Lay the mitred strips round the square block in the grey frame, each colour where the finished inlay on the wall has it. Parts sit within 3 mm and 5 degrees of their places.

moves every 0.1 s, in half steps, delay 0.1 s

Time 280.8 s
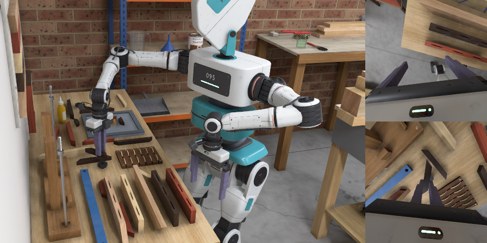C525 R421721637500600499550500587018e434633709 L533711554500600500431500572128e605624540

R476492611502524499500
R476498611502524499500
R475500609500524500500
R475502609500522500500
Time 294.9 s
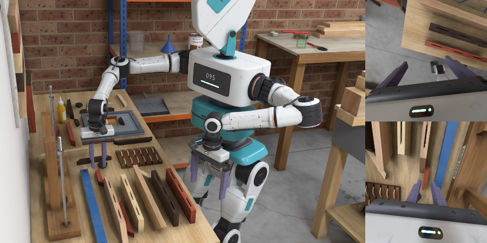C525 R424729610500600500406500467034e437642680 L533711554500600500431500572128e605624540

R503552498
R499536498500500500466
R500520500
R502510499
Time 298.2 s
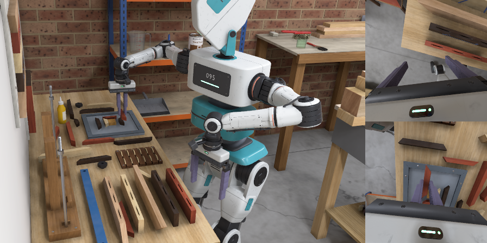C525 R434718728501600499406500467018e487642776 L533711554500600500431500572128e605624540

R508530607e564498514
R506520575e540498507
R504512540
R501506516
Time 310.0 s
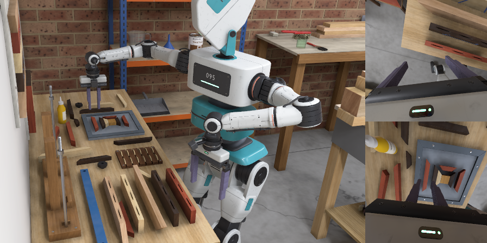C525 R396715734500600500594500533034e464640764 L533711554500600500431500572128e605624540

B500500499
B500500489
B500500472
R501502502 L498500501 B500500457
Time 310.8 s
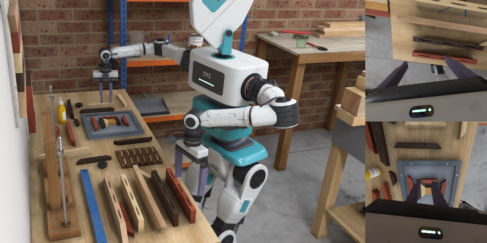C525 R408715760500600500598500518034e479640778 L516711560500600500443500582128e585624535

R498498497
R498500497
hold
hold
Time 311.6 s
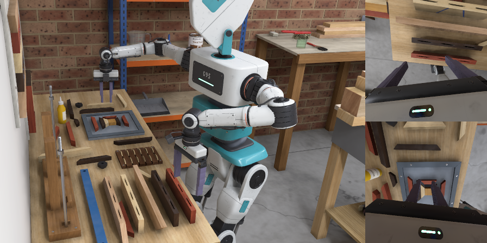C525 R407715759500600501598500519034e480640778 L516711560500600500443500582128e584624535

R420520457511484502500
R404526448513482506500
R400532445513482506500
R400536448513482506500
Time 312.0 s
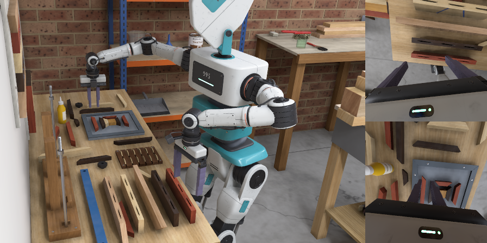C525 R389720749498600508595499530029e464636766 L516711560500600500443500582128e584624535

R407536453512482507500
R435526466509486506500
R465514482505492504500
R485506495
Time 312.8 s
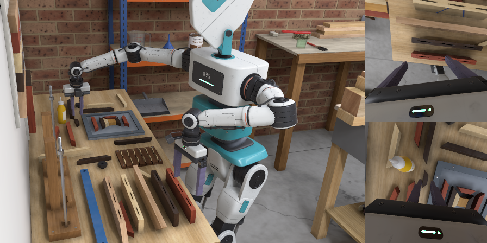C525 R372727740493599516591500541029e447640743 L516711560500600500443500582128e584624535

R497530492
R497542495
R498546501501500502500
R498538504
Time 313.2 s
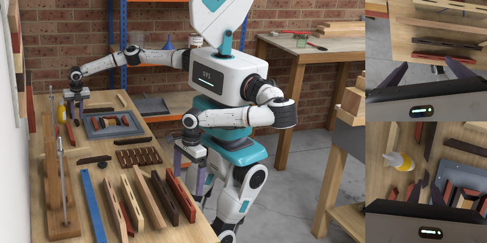C525 R371734739493599516591500541029e446642740 L516711560500600500443500582128e584624535

R498528504500500500470
R498516501
R500506500
hold
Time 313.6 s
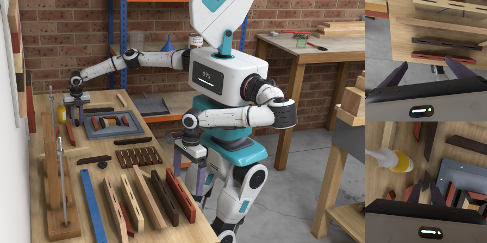C525 R371739740493598516591500541029e445646737 L516711560500600500443500582128e584624535

R500500500
hold
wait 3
R500488500
R502472499e503474512
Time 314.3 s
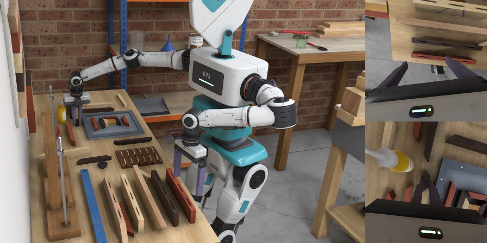C525 R371740740493598516591500541018e445646737 L516711560500600500443500582128e584624535

R509454499500494500500
R521442499500484500500
R542442494500466500500
R563448490499450498500
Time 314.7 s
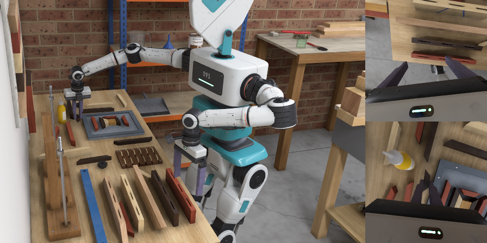C525 R374729739491598515587500549018e450637749 L516711560500600500443500582128e584624535

R578464488499438498500
R586482482499430498500
R591494482501426497500
R591500482501424497500
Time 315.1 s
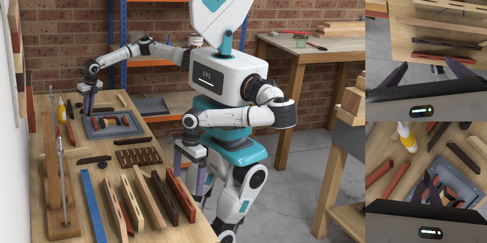C525 R391722736484598510554500584018e466637768 L516711560500600500443500582128e584624535

R591504482499426498500
R592506483499426498500
R589506483499428498500
R583506484501432497500e563516531
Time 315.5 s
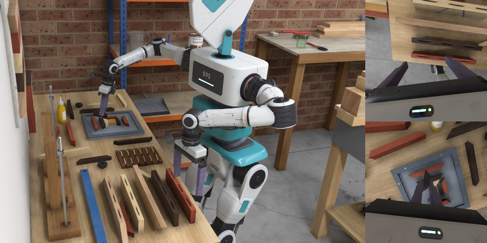C525 R409722733482598501507500600018e478639777 L516711560500600500443500582128e584624535

R562506489501448497500e547514522
R536504493499470498500
R518502498499486498500
hold
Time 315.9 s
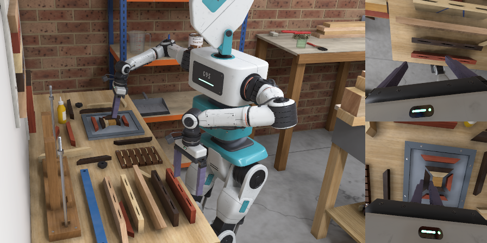C525 R422723730483598495469500595018e489642782 L516711560500600500443500582128e584624535

R502500499
hold
hold
R501518502
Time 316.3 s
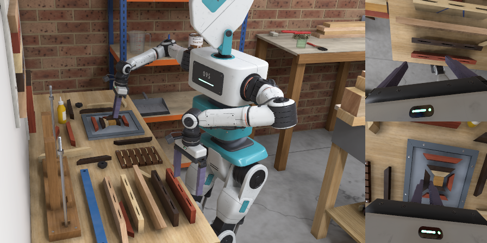C525 R423723730483598494467500594018e490642783 L516711560500600500443500582128e584624535

R499536503
R499546503
R499546503
R499538503
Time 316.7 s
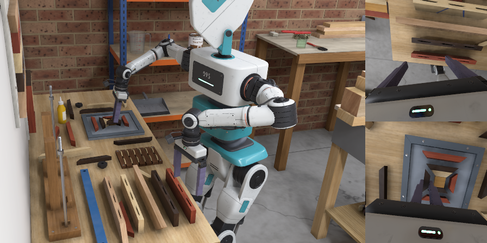C525 R423731730484599494467500594018e488641782 L516711560500600500443500582128e584624535

R500526500500500500516
R500514500
R500506500
R500502500
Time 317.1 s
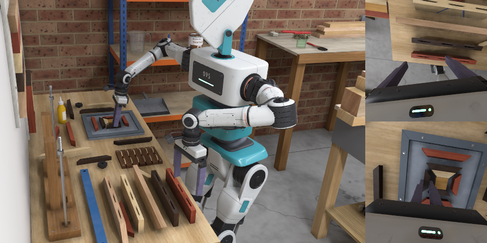C525 R423736731484598494467500594019e485641781 L516711560500600500443500582128e584624535

hold
hold
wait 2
R500488500
R502474499
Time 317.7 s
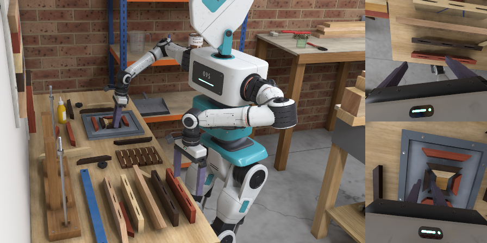C525 R423736731484598494467500594034e485641781 L516711560500600500443500582128e584624535

R505456490500502500500e512508504
R511444474500506500500e509508503
R527444442500516500500e490502495
R539450410502524499495e456494481
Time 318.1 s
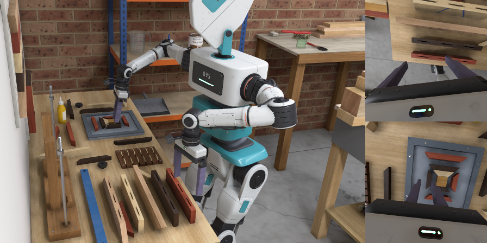C525 R426725724483598495473500596034e487642782 L516711560500600500443500582128e584624535

R546470394502528499500
R550490389500530500500
R551500388499532498500
R550502386499532498500
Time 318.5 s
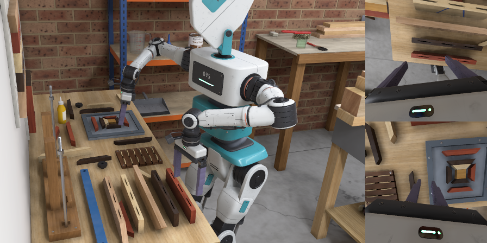C525 R435721703482598499491499600029e474639775 L516711560500600500443500582128e584624535

R550500386497532499500e400474393
R552500385497530499500e406476377
R550500386500530500500e416482359
R552502385499532498500e433490353
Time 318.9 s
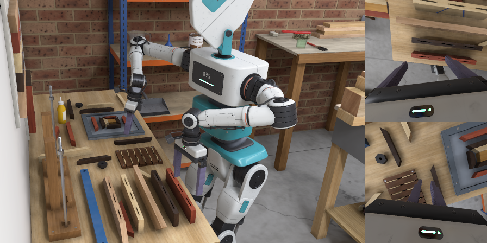C525 R446721678482598503514499599029e452633751 L516711560500600500443500582128e584624535

R552500385497532499500e454496351
R553500387498532501500
R550502386498530501500
R550504386499530498500
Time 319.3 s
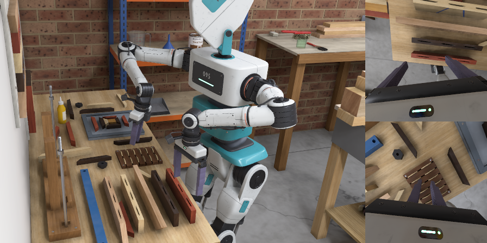C525 R458721653483598508538499593029e440632718 L516711560500600500443500582128e584624535

R550506386499530498500e513514370
R553510387497530499500e527514373
R551512391498528501500
R544512402498526501500
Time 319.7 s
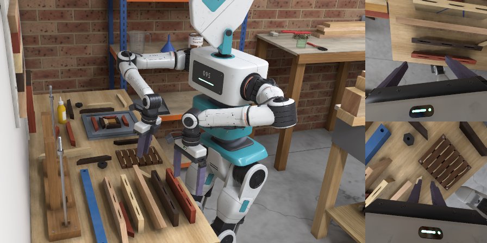C525 R470723625486598512560499580029e446637681 L516711560500600500443500582128e584624535

R531508430497518499500
R515504461497510499500
R505502485
hold
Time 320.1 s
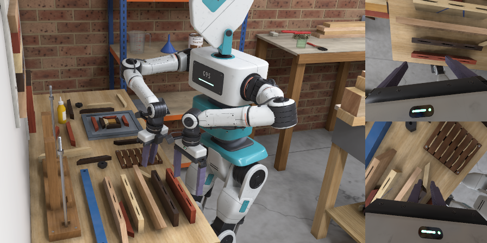C525 R475724615487598513568499573029e450640671 L516711560500600500443500582128e584624535

hold
hold
hold
R500518500
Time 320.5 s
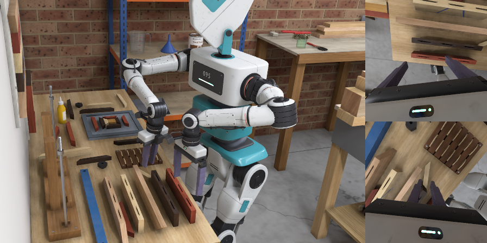C525 R475724615487598512568500574029e450640672 L516711560500600500443500582128e584624535

R498536501500498500500
R497552502
R495556503498498501500
R495548503
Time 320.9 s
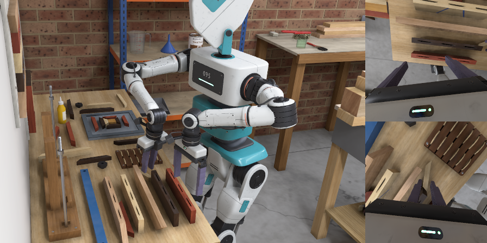C525 R474733615487598512567500574029e451643671 L516711560500600500443500582128e584624535

R498536504500500500471
R498520501
R498508501
hold
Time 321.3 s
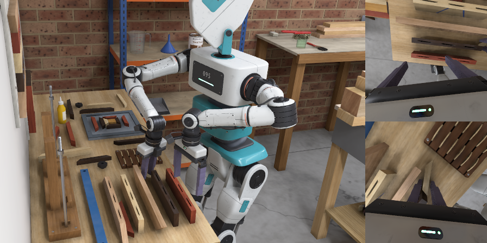C525 R474739616487598512567500575019e451648672 L516711560500600500443500582128e584624535

hold
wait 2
R500488500
R499472503
R497454509500498500500
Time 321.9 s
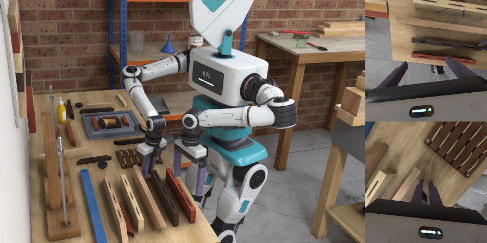C525 R474739616487598512567500575018e451647672 L516711560500600500443500582128e584624535

R492442524500494500500
R478436555500488500500
R465440585502482499500e460450585
R458458601502480499500e465460604
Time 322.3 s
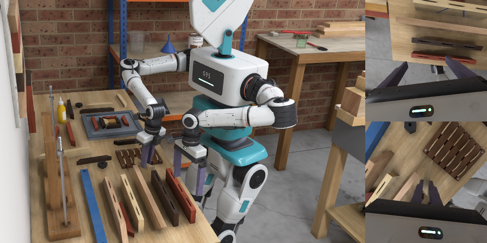C525 R470725625486599510561501579018e444637685 L516711560500600500443500582128e584624535

R457478607503478501500e471472614
R456492609503478501500e482482616
R456498609502478499500
R456502609502478499500
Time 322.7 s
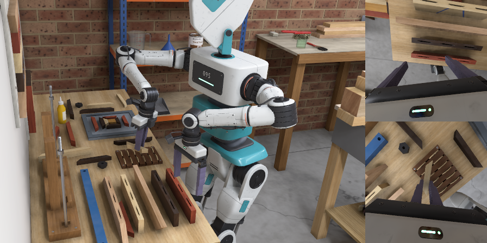C525 R462720645484598508549501587018e440633704 L516711560500600500443500582128e584624535

R455500608503476501500
R455500608501476502500
R455500608501478502500
R455500608503478501500
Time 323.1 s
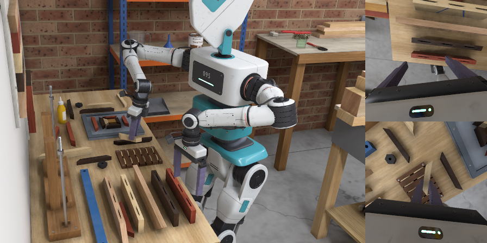C525 R451721672483598504531501595018e447633743 L516711560500600500443500582128e584624535

R455500608503478501500
R455500608500478500500
R456500609500478500500
R456500609503478501500
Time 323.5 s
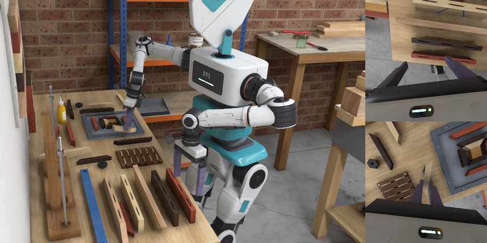C525 R442721693483599502516501599018e461636764 L516711560500600500443500582128e584624535

R455500608503476501500e600528566
R455500608501476502500e593528552
R457500607501476502500e582522538
R456502609503478501500e568514527
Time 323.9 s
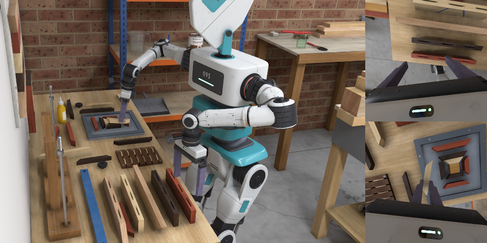C525 R433721716483598499499501600018e483641780 L516711560500600500443500582128e584624535

R455504608501478502500e555508519
R455506608501476502500e542504513
R457508607503476501500e526506507
R457508602503478501500e511506502
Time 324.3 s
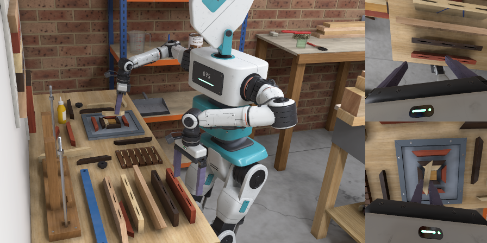C525 R423721740483598496482501598018e496643785 L516711560500600500443500582128e584624535

R460510593501480502500e503502501
R473508565501484502500e500500500
R487504535e497500499
R494502513502496499500e497498499
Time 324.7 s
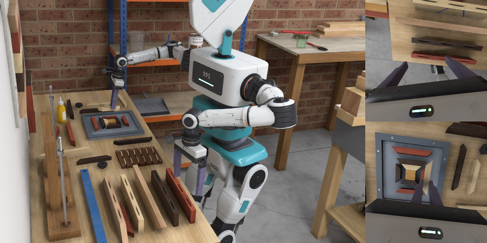C525 R415723760483598494467500595018e497644785 L516711560500600500443500582128e584624535

R498500504e497500499
hold
R500500500
hold
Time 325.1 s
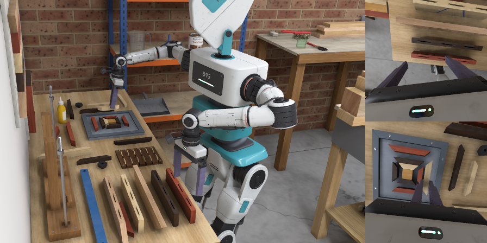C525 R414724762484599494466500594018e497644785 L516711560500600500443500582128e584624535

hold
R502516499
R502534499
R502540499
R501538494
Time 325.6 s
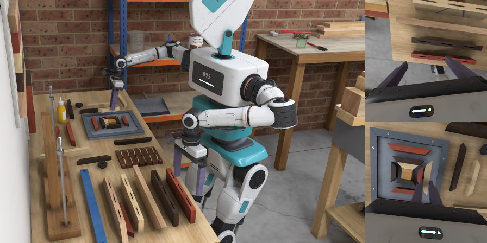C525 R415727761484599494466500594018e496644785 L516711560500600500443500582128e584624535

R505526485
R507512478
R508504476499500503500e508506502
R509502477
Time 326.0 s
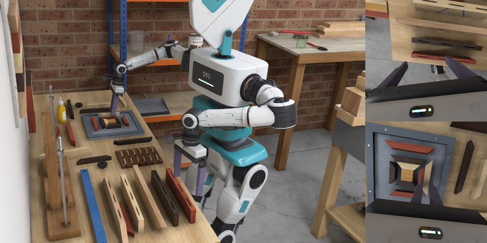C525 R416733759484599494467500594018e495643784 L516711560500600500443500582128e584624535

R506500484
hold
R497498509499500498500
R491502523
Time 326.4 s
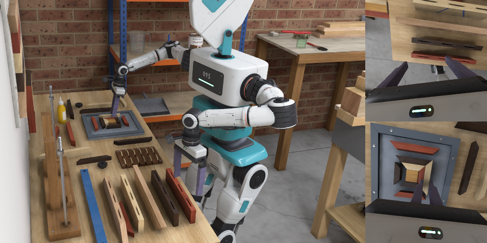C525 R417733755483598494467500594018e495644784 L516711560500600500443500582128e584624535

R492512524
R495520518501500502516
R497516509501500502500
R499508503
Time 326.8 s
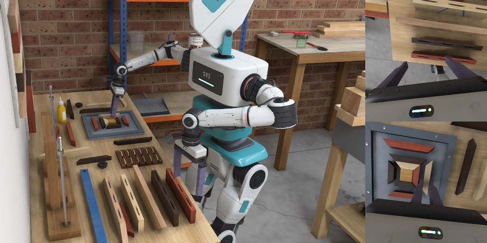C525 R415736760483598494466500594019e494644784 L516711560500600500443500582128e584624535

hold
hold
hold
hold
R500488500
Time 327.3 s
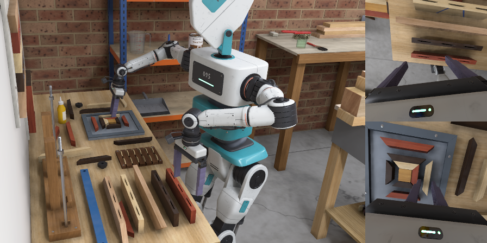C525 R415737760483598494467500594034e494644784 L516711560500600500443500582128e584624535

R499474503
R497458509e514508503
R490446521499500503500
R476446551499500510500
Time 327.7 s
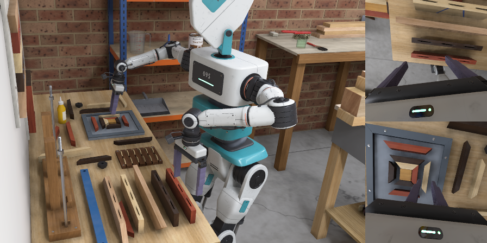C525 R414730761483598494467500594034e496645785 L516711560500600500443500582128e584624535

R466458579500498514500
R458478594501498516500e516510502
R455498596499500517500e499516498
R455512600499500517500e492516495
